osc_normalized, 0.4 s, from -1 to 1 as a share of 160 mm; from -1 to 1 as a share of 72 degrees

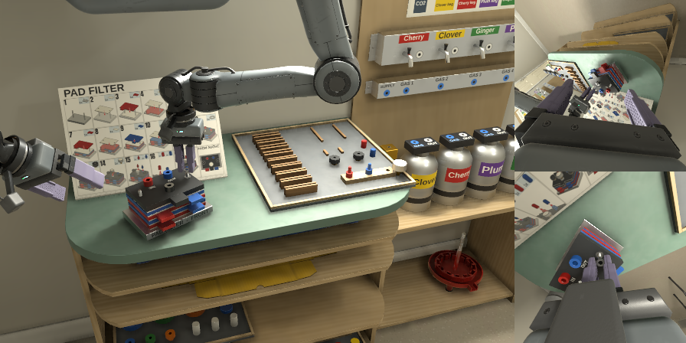R 120 -18 124, 0 0 -100, -21 -98 0, 16. L -139 175 244, 41 -54 -73, 35 84 -43, 94. Base. Camera -954 -77 735, 85 -9 -51, -12 -99 -1

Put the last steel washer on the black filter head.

[-0.298, 0.501, 0.024, 0.000, 0.000, 0.209, 0.69, 0.000, 0.000, 0.000, 0.000, 0.000, 0.000, -1.00, 0.000, 0.000, 0.000]
